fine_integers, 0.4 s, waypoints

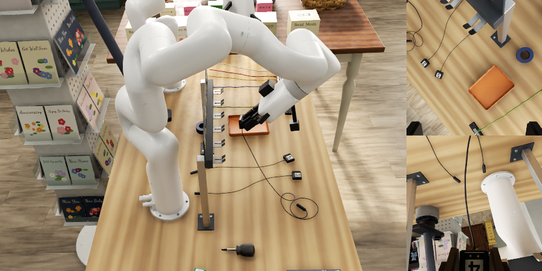R 322 -263 273, -71 7 -70, -25 -96 15, 29. L 321 4 370, -2 -30 -95, -67 71 -21, 89. Camera 190 -1135 1017, 0 74 -67, 100 -5 -6
32249,-26285,27304,28192,-4498,-11990,2886,32084,407,36986,10645,-27863,4234,8900

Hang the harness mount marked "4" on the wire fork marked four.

30141,-23061,29301,28496,-1289,-13690,0,32089,417,36990,10626,-27870,4236,8900
